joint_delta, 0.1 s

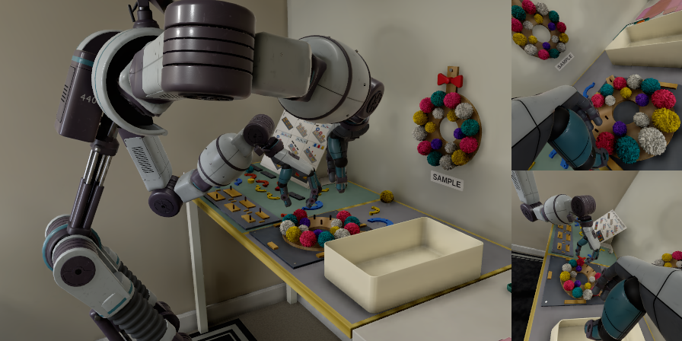R joints 65 104 -53 132 116 -45 -41, 439 -381 257, 0 0 -100, 50 86 0, 49, tips 21 23 153, 33 93 154, 9 93 154. L joints 38 13 -40 129 11 -95 19, 517 -66 88, 0 1 -100, -87 50 1, 44, tips 22 -26 153, 34 -89 155, 9 -90 154. Torso joints 481. Base. Camera -213 -1272 620, 42 86 -29, 89 -45 -5

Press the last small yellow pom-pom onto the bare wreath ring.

R500500500500500500499499t501500500i500499500m500499500 L501500498500497499501501t500500500i500499500m500500500 B500500500
